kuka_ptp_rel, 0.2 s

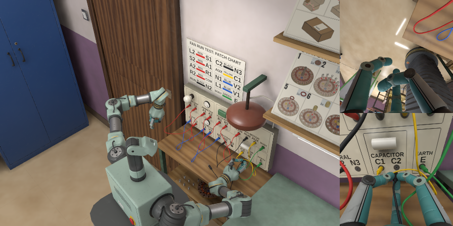R joints 69 14 -113 85 -3 -90 -90, 676 -12 88, 99 14 1, 12 -83 -55, 6, tips 0 -13 146, 8 5 146, -9 6 146. L joints 105 69 -103 91 -136 131 -59, 421 505 179, -21 14 -97, 81 -52 -25, 29, tips 0 -28 103, 17 -10 146, -17 -10 147. Torso joints 350. Base. Camera -363 -879 1551, 43 65 -63, 80 -59 -7

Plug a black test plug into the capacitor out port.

R: PTP_REL {A1 0.52, A2 -0.84, A3 -0.41, A4 -2.85, A5 -0.50, A6 2.44, A7 0.38}
R: GRIP(2.4)
L: GRIP(29.3)
